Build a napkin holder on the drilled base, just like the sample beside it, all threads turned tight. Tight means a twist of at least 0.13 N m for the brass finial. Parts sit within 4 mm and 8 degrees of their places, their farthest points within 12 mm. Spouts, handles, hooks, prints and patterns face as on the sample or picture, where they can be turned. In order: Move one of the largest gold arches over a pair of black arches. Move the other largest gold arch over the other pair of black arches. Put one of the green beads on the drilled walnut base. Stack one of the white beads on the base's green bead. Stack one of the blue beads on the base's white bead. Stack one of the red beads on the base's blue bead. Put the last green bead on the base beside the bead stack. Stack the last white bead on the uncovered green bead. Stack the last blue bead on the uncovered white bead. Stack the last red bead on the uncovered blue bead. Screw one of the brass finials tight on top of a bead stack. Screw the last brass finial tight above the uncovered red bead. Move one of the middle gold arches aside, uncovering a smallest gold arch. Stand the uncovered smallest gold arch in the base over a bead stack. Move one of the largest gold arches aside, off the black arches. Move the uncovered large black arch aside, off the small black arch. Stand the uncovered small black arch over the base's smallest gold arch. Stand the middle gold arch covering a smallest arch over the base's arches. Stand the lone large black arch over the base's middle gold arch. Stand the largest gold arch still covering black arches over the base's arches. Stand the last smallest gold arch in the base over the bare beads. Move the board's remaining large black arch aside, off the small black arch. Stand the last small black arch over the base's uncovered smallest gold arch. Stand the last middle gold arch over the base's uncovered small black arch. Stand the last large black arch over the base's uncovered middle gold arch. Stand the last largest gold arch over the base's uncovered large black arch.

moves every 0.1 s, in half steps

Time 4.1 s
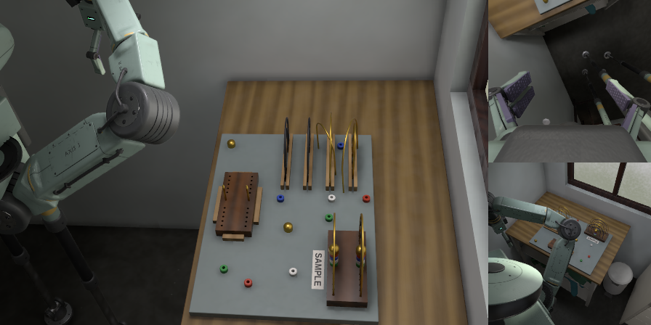C547 R412699519500600500456500410120e440672440

R500500500500500500460
R507504495500498500460
R517510485500498500460
R534518470500496500460
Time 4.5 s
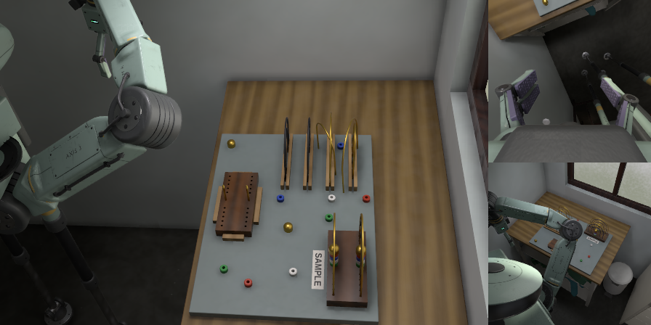C547 R415701517500600500457500410102e441673439

R549526457500492500460
R561532447500490500460
R569534440500488500460e506534426
R573538437500488500460e496526418
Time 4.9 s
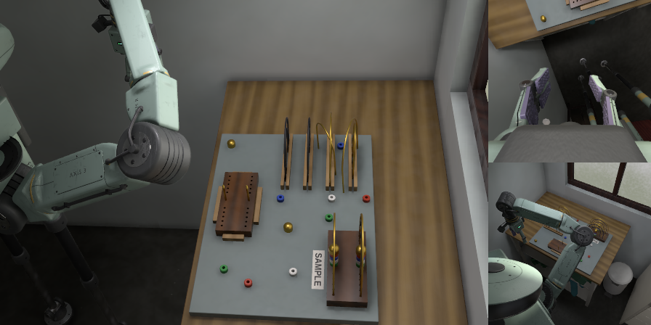C547 R429708505500600501465500407065e444682426

R573538437500488500465e485514418
R571536438498488500500e482512425
R573536437498488500500e478510426
R573538437500488500500e476514432
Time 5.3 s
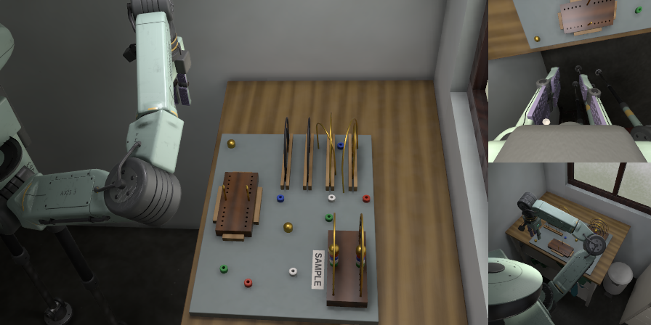C547 R445716491499600500473500404035e440685408

R571536438500488498500e481520441
R571536438500488498500e476510446
R571536438498488500500e479512453
R569536440498488500500e483518460
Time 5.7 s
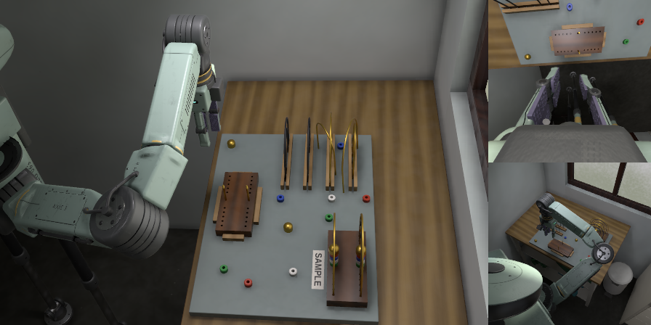C547 R460724478499600500482500402035e436689396

R566534445500490498500e478504465
R551526457500492498500e481498474
R535518468500494498500
R520510483
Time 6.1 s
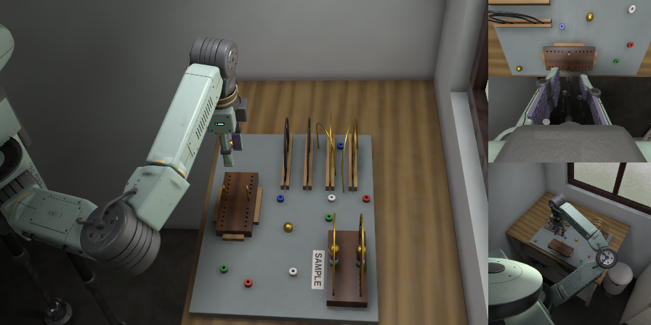C547 R470730469500600501488501401035e432690390

R509504494498498500500
hold
hold
hold
B500502500
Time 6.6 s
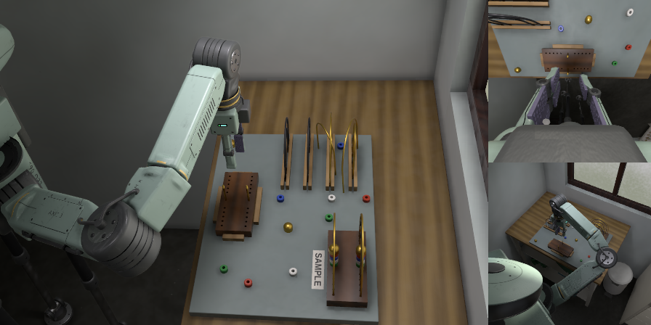C547 R471730469500600500488500401035e432691390

B500509500
B500517500
B500525500
B500531499
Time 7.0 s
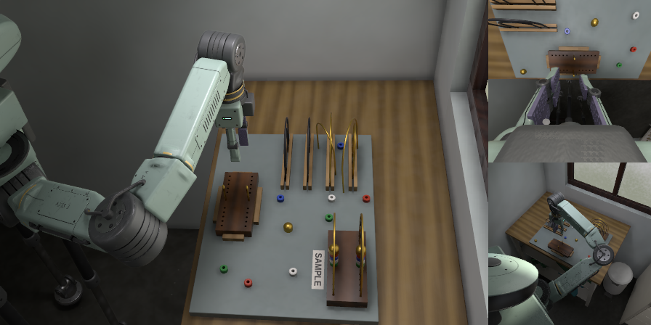C547 R474730475500600500488500401035e435691396

B501534499
B501537500
B500537500
B500534499
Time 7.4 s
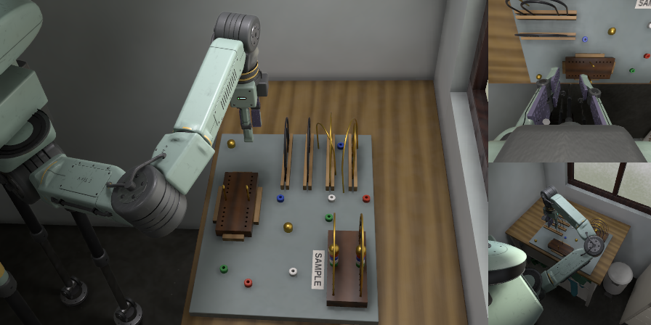C547 R481730489500600500488500401035e442691410

B500529499
B500523500
B500516500
B500507500
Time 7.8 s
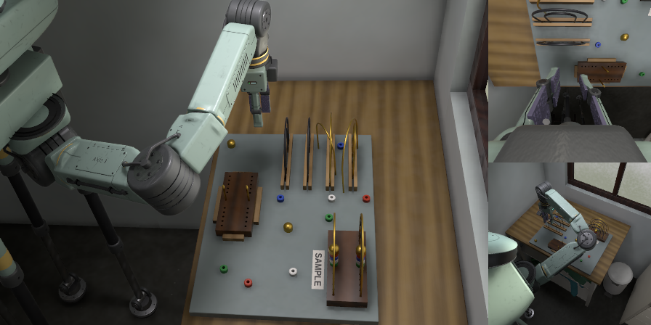C547 R486730498500600499488499401035e447691419

hold
hold
hold
hold
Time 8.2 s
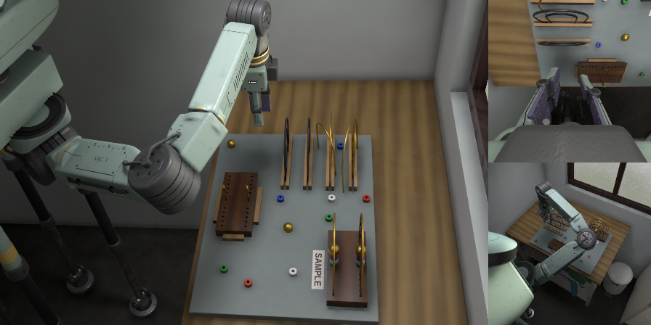C547 R486730498500600500488500401035e447691420

R502488500500512498490
R506474499501524496500
R516462499499538494500
R529458499500550492500
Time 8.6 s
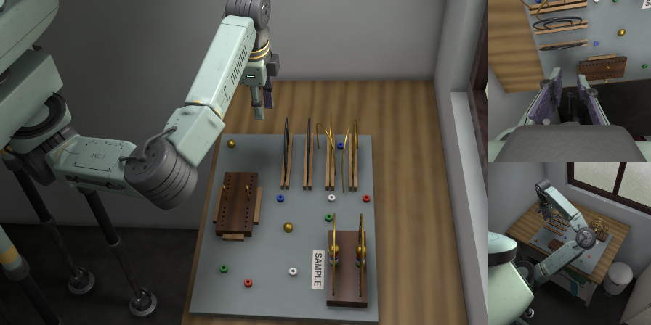C547 R488725498502600500471500404024e446687421

R541460500502556490500
R549468499502558490500
R555480498504558491500
R557490501504558491500
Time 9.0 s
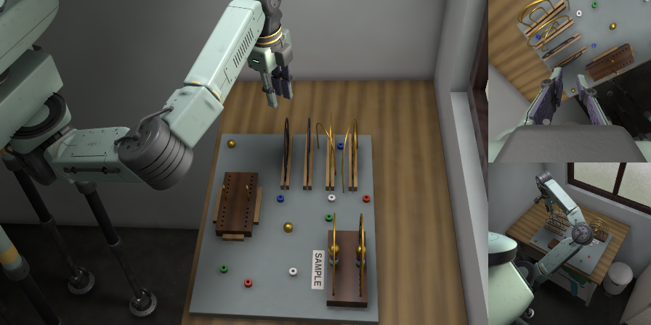C547 R498718498509600499434505425025e445680425

R557502501506558489500
R557512503506556489500e520518514
R555522500506554489500e522528510
R553530502508556489500e515518509
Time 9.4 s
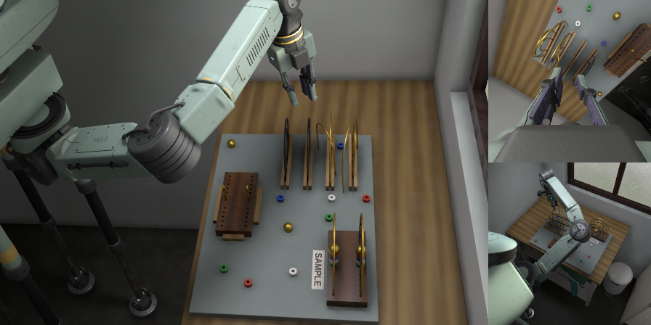C547 R509719498514599498411512455025e449681429

R546534503509556487500
R542538504510554488500
R538538503510550490500e511520504
R532534502510542492500e518538501
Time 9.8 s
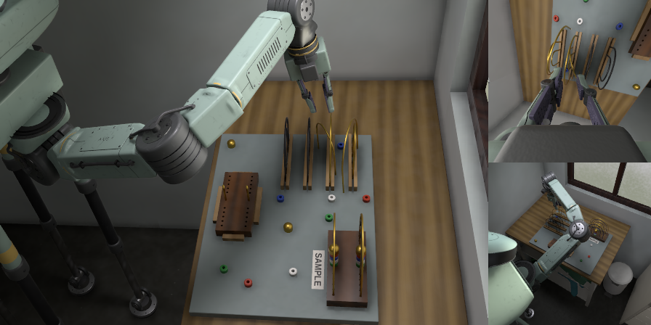C547 R520728499522598497402522501025e451684431

R518528499505524495500e515534499
R508524500
R502512500500500498500
hold
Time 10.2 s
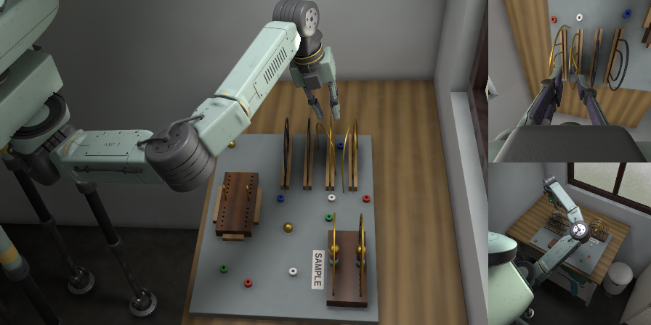C547 R523733499524597497404524512025e453689430

R500500500
hold
R500502500
R504512499
R507524497
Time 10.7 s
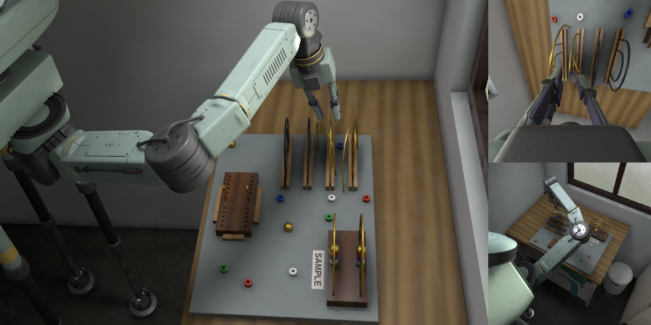C547 R523734498524597497404524511025e453690430

R506528499
R506526499
R504514501
hold
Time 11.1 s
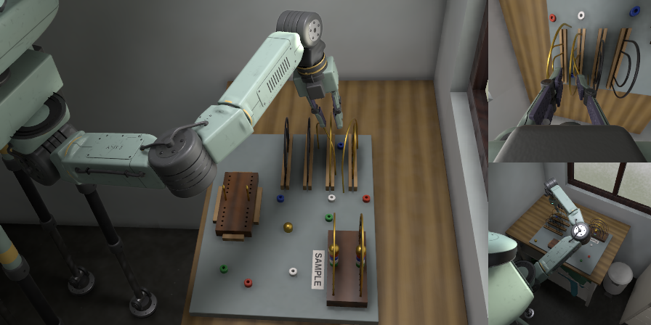C547 R524739498524597497404524511025e454692430

hold
R500500500500500500475
hold
hold
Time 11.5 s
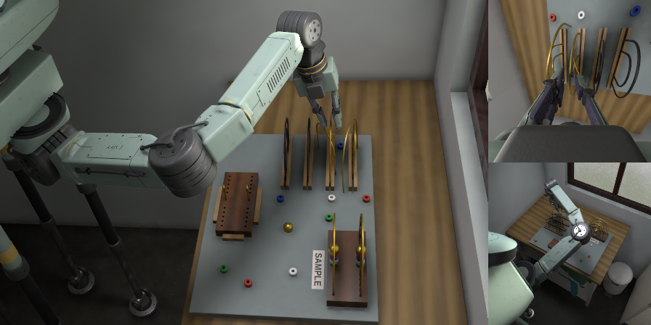C547 R524739498524597497404524511017e454692430

hold
hold
hold
hold
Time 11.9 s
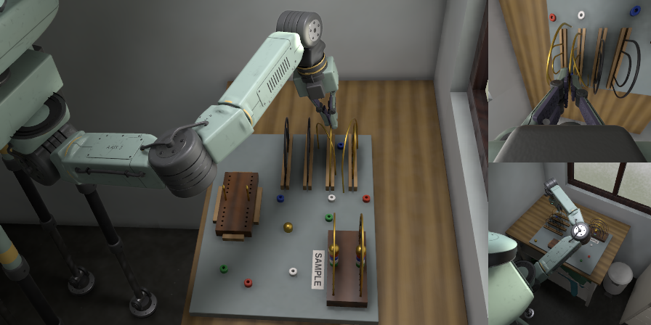C547 R524739498524597497404524511002e454692430

hold
hold
hold
R500496500
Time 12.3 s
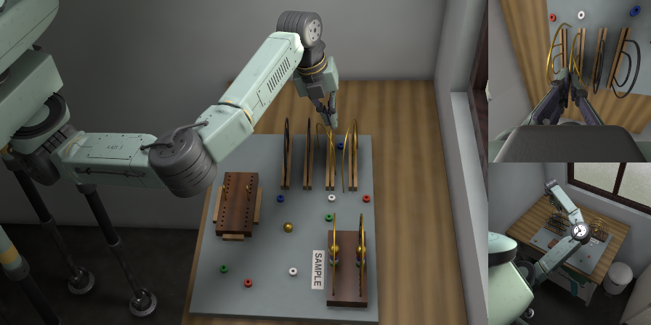C547 R524739498524597497404524511002e454692430

R500486500
R498474500
R493468503500498500500
R485464505498494500500
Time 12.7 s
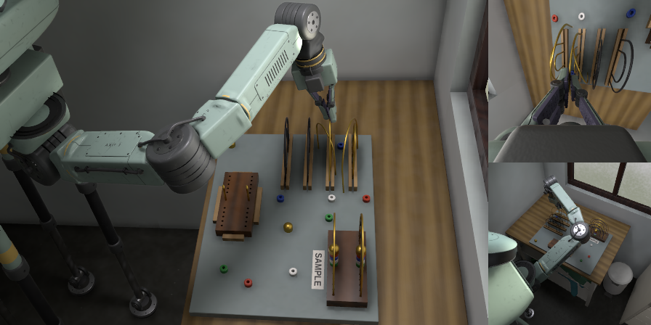C547 R523733499524597498404524510002e453690430

R462468509496484501500
R439472511494476501500
R421484507498490500500
R415498506502506500500
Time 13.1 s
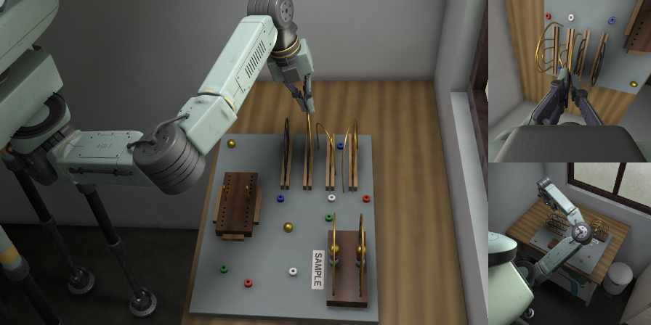C547 R509728501525597498403525501002e450686426

R427512507504514503500
R446520508504514503500
R470522507
R489518502
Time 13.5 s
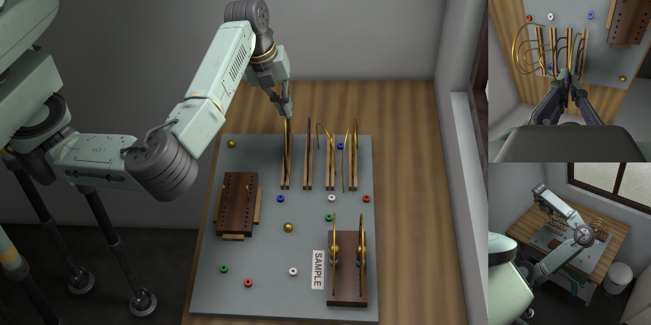C547 R499732502524597497403524508002e447685422

R498510500
hold
hold
R498502502500504500500
R496504501500506500500
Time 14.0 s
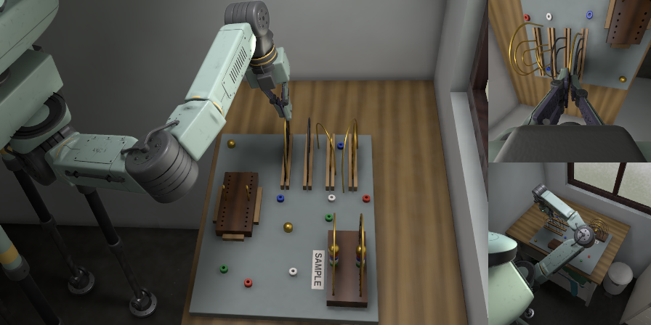C547 R499733502524597498403524508002e447686422

R494504499500504500500
R496504497
R498506498
R498508500
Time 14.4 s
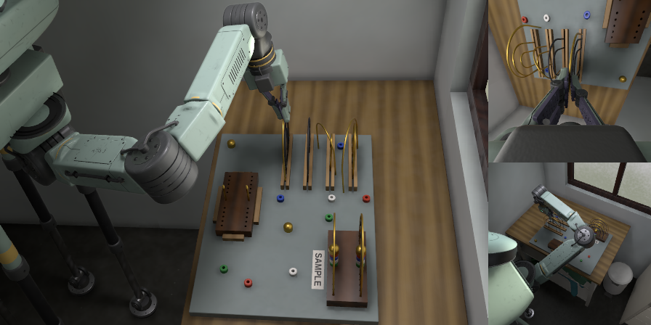C547 R498734502524597497404524511002e447686422

R500508500
R500508500
hold
hold
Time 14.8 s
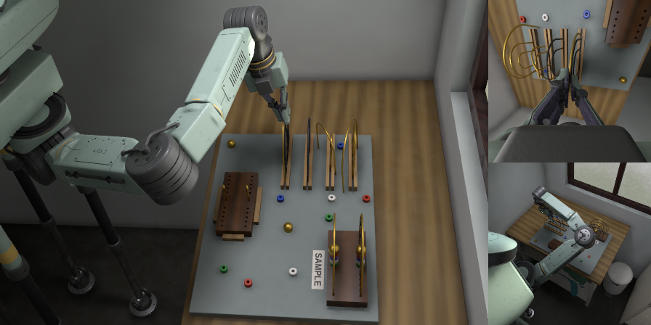C547 R498736502524597497404524511002e447687422

hold
R500506500
R500512500
R500514500
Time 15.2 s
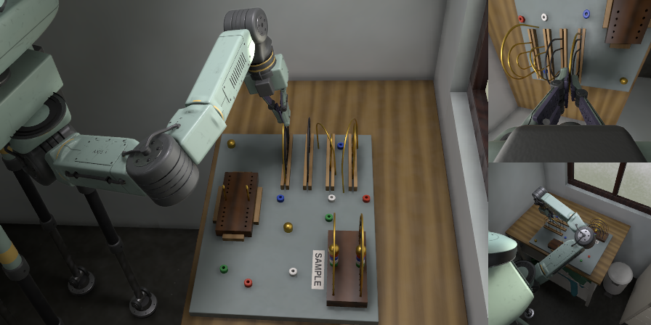C547 R498738502524597497404524511002e447687421

R500512500500500500518
R500508500
hold
hold
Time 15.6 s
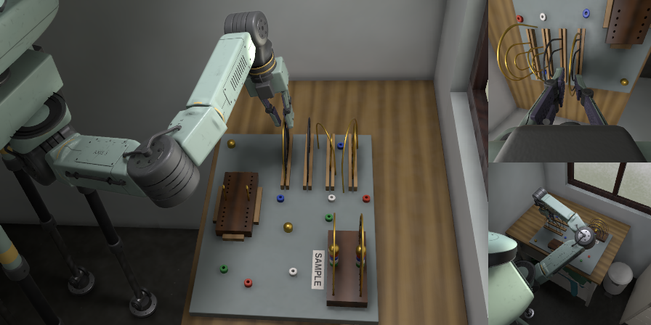C547 R498739502524597497404524511022e447688421

hold
hold
R500496500
R498484500
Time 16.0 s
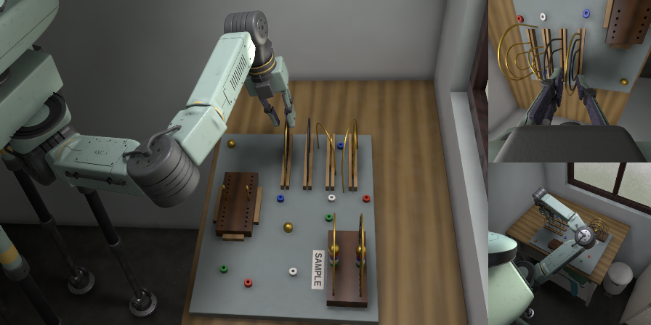C547 R498738502524597497404524511024e447688421

R502470498500498500496
R528460491500482498500
R556460484500462498500
R572476483500454498500
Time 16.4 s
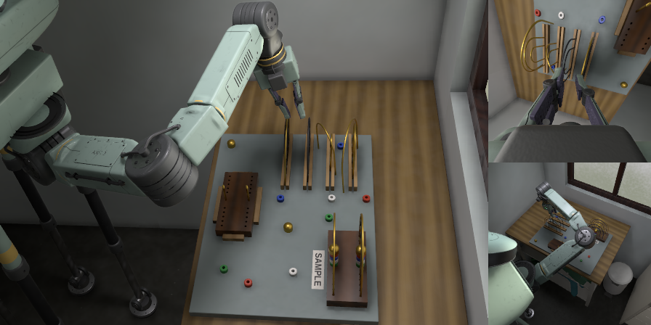C547 R506730499525597502403525493020e447687421

R576498488501456496500
R562528494501462496500
R545548496501470496500e515548497
R526542501501484496500
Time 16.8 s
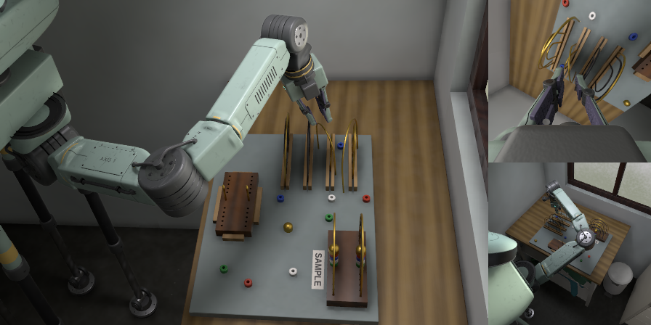C547 R518737498525596509409527469020e450695421

R512528502500494498500
R502512502
hold
hold
hold
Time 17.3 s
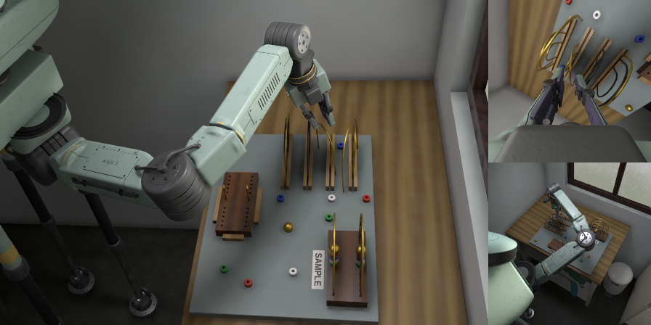C547 R519739498526596509409527468020e451698421

R504512501500500500496
R508524502
R508528502
R506524503
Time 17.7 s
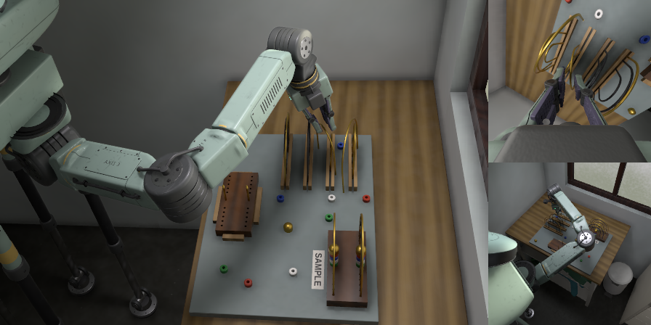C547 R520742499526596509409527468016e451700421

R502514502
hold
hold
R500498498500500500484
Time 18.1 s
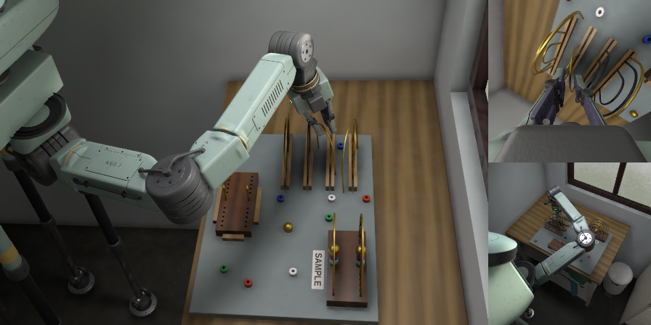C547 R520745499526596509409527468016e452700422

hold
hold
hold
hold
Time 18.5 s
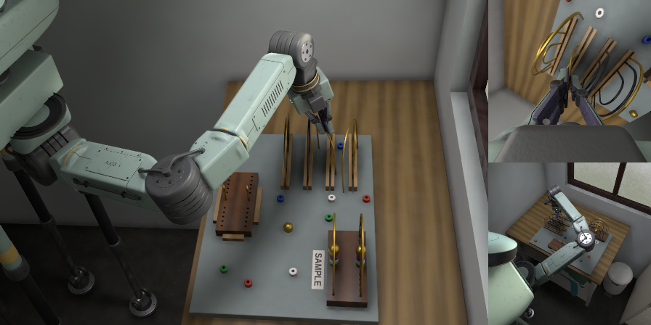C547 R521745499526596509409527468003e452700421

hold
hold
hold
R500498502
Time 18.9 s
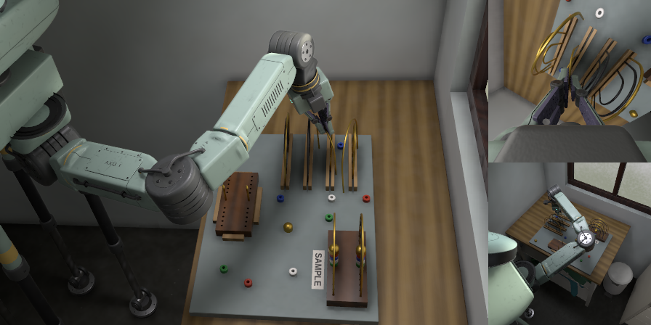C547 R521745499526596509409527468002e452700422

R500482500
R500466500500502500500
R492458500500516502500
R484462499499530504500
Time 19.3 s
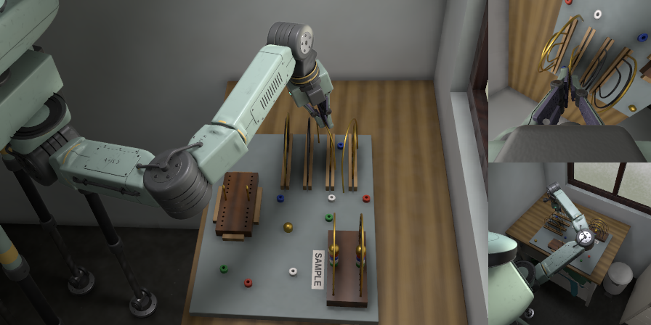C547 R520740499526596509409527470002e451697423

R495466495500536502500
R511474494500538502500
R522498494499540504500
R525522497500534502500
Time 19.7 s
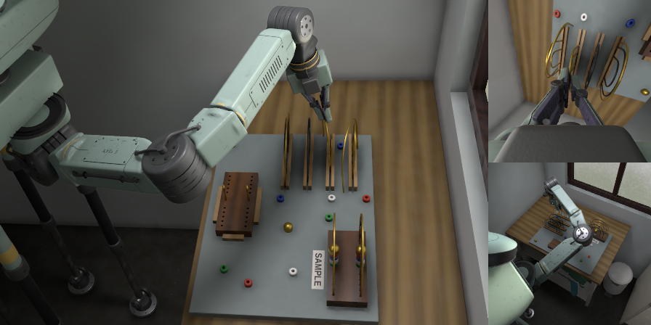C547 R521734498524597501403524500002e452692427

R517528495498522500500
R504524499
R500512500
hold
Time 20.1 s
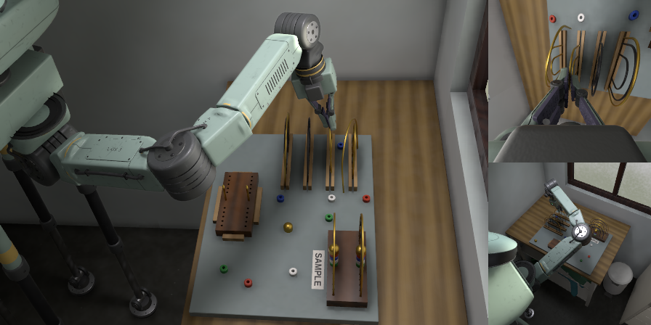C547 R523739497524597497403524509002e454693428

hold
R502502502500502500500
R503502505500504500500
R501504506
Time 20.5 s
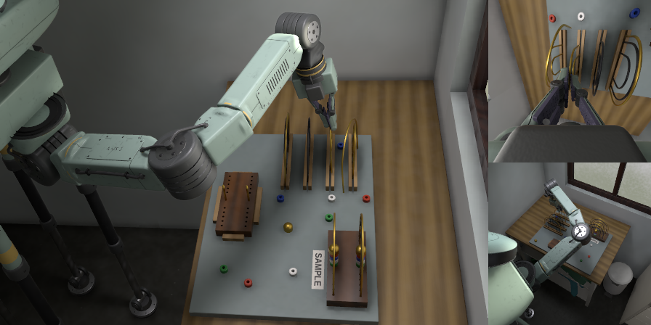C547 R524739498524597497404524511002e454693429

R497504504
R498506502
R500508500
R500508502
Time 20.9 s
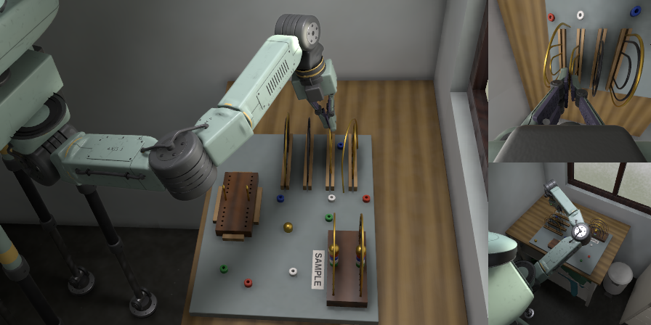C547 R523741498524597497404525511002e454693429

R498508502
R500510500
hold
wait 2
R500502500
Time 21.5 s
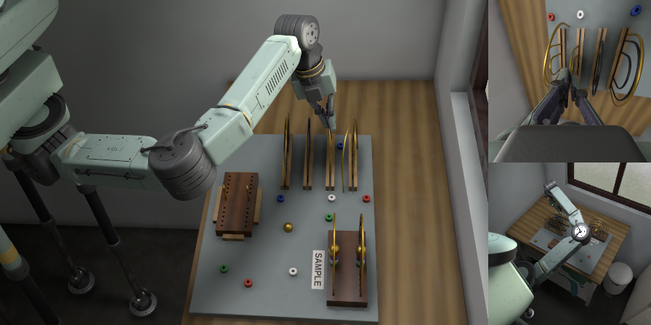C547 R523741498525597497404525511002e454693429

R500494500
R504490503500498500500
R505486505500496500500
R505492505500496500500
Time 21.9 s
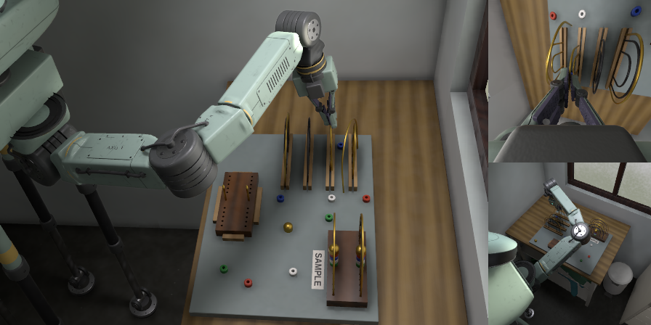C547 R524739499524597497403524509002e454693430

hold
hold
hold
R501502496500502502500
R501504494501506506500
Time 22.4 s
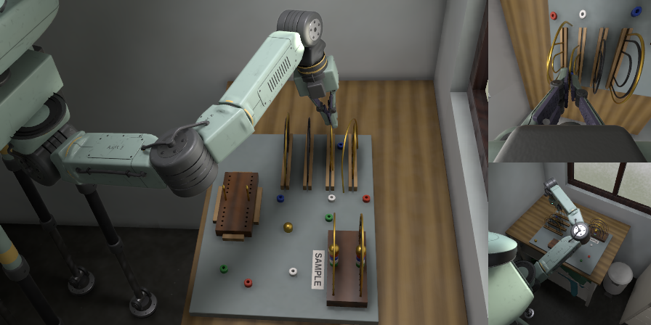C547 R524739499524597497403524509002e454693430

R499506494
R497506495
R498506498
R500508500
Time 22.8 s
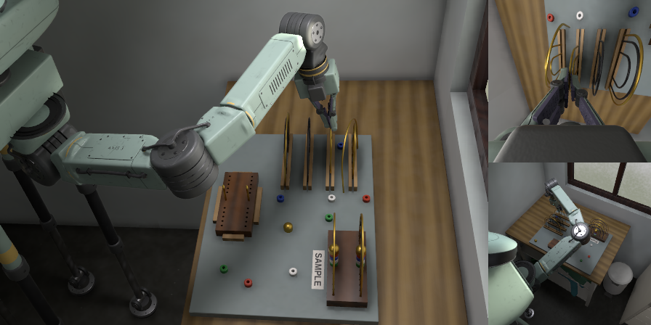C547 R524740498522598497403522511002e455693430

R500508500
R500508500
hold
hold
R500500498
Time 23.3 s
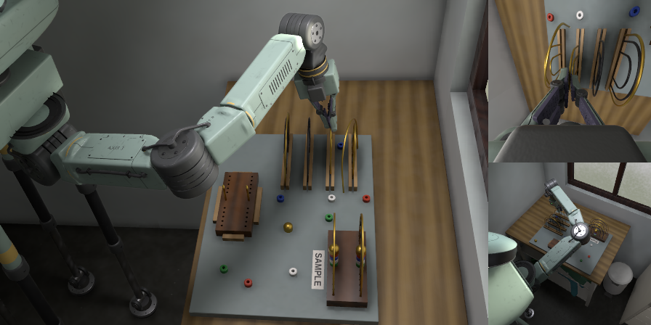C547 R524741498522597497403522511002e455694430

R500494498
R504488503500498500500
R505486505500494500500
R505490505
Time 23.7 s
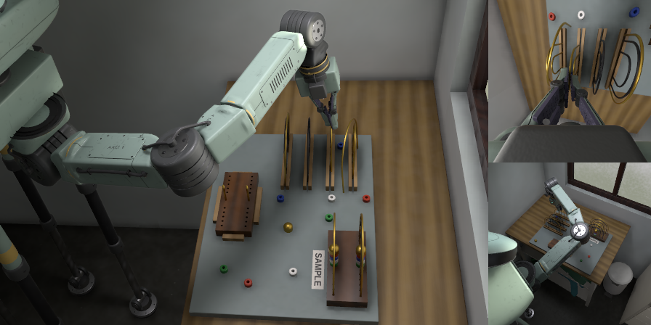C547 R525739499522598498403522509002e455693431

hold
hold
hold
R498502498500502500500
R496504497500506500500
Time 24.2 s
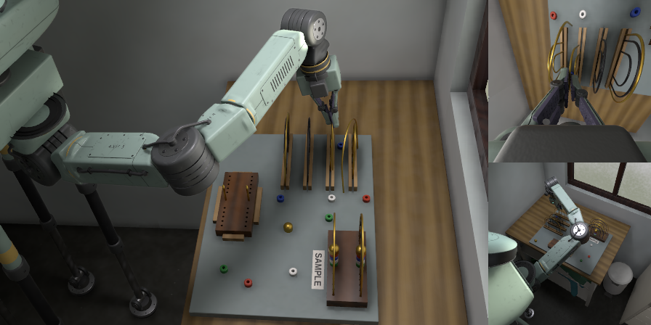C547 R525738499522598498403522509002e455693431

R496506497
R496508497
R498508498
R500508498
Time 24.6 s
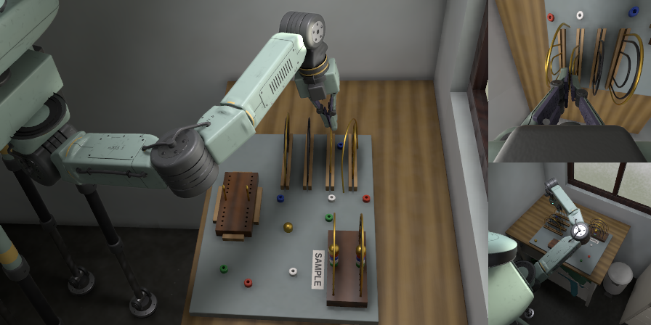C547 R524740498522598497403522511002e455693430

R500508500
R500508500
hold
hold
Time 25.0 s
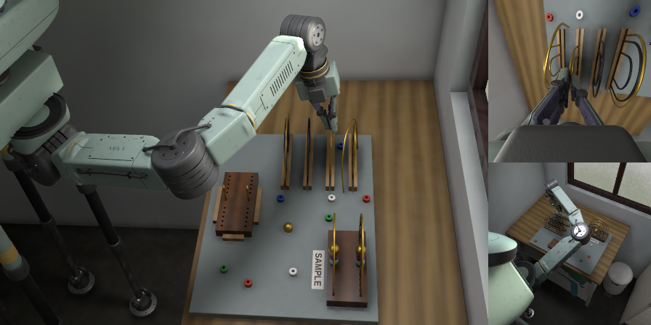C547 R524742498521598497403522511002e455694430

hold
R500506500
R500512500
R500514500
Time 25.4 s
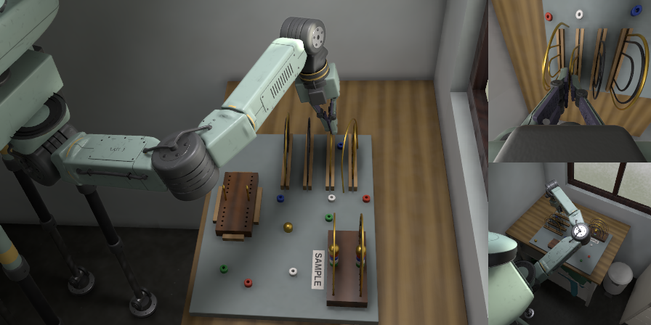C547 R524743498522598497403522511002e455695430

R500512500500500500514
hold
hold
hold
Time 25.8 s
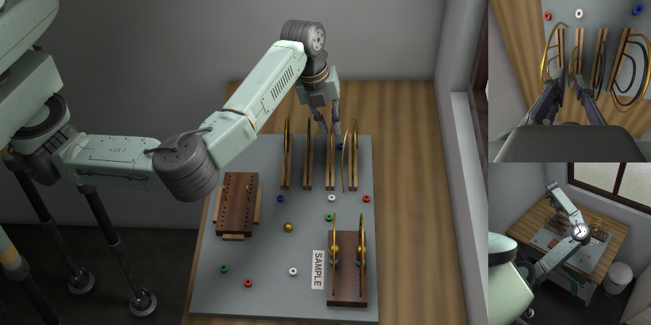C547 R524744498522598497403522511020e455695430

hold
hold
R500498500
R496484501
R494466501500502498504
